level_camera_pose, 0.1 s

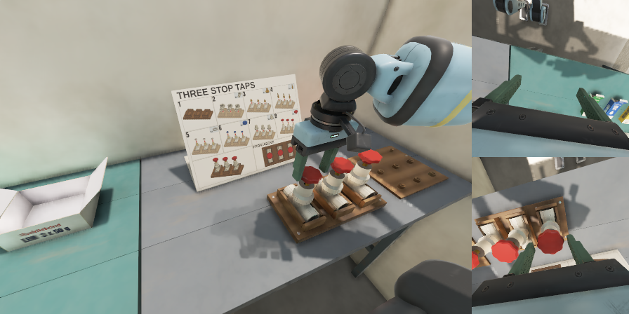R 170 289 315, 0 100 1, -93 0 -36, 64. L -320 250 12, 0 100 0, -93 0 -37, 110. Base. Camera 1245, 0 62 78, 100 0 0
R543572329500600501407500464064 L420563253500600500407500463110 B500500500

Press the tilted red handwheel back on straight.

R543564328500600501407500464064
